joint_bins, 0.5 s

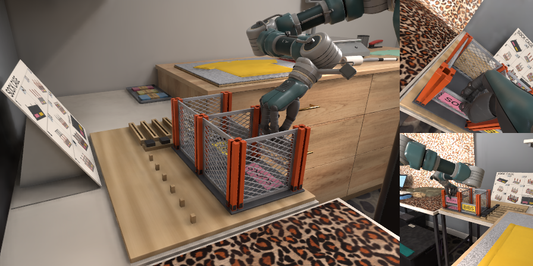R joints 60 42 -81 118 25 -85 84, 517 -75 119, 6 0 -100, 99 -13 6, 0, tips 15 39 123, 24 51 125, 6 52 125, -10 43 56, -22 42 51. Torso joints 667. Base. Camera 1011 380 401, -48 -79 -39, -85 52 -1

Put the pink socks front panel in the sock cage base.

119 126 121 119 116 138 132 0 128 128 128 128 128 128 128 128 128 128 128 128 128 128 128 128 128 128 128
